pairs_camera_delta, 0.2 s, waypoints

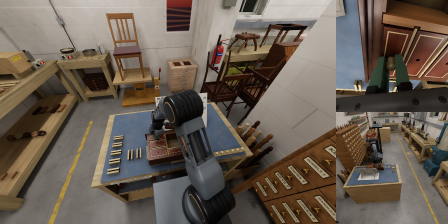R -83 169 785, -13 76 63, 52 60 -61, 14. Base. Head -11 44. Camera 1562, 0 -71 -70

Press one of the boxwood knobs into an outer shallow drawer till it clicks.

position x=+0 y=+4 z=+3 rotation rx=+0.1 ry=+0.0 rz=+0.1 grip=+15 | base forward=+0 left=+0 turn_left=+0.0 | head pan=-0.1 tilt=+0.0
